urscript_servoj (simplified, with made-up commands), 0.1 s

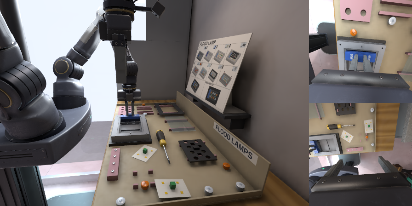R joints 11 -2 15 105 -20 79 8, 351 -275 316, 0 0 -100, 0 -100 0, 110. L joints -12 39 11 120 -44 38 -30, 365 82 73, 0 0 -100, 100 0 0, 15. Torso joints 529. Base. Camera 369 -672 365, 15 94 -30, 99 -15 2
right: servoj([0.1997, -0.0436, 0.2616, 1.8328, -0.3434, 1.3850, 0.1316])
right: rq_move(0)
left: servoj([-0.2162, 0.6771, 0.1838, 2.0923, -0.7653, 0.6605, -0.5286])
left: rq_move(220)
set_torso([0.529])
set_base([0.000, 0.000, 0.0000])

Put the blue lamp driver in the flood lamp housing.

left: servoj([-0.2173, 0.6830, 0.1811, 2.0889, -0.7675, 0.6581, -0.5255])
left: rq_move(231)
set_base([0.000, 0.000, -0.0001])
